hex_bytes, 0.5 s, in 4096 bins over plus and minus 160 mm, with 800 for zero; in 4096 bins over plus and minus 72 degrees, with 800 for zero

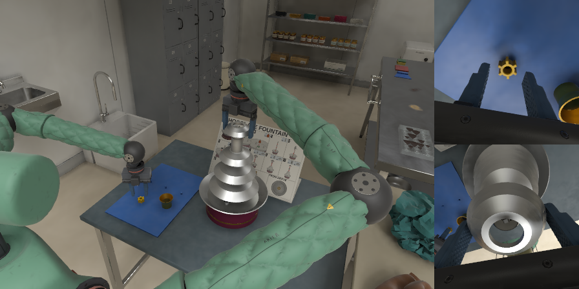R 87 494 874, 0 100 0, 83 0 -56, 94. L -306 831 907, 0 100 0, 100 0 5, 44. Base. Camera 885, 2 54 84, 100 -3 0

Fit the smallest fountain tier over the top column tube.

81A7F68718008008003C3800800800800800800999800800800
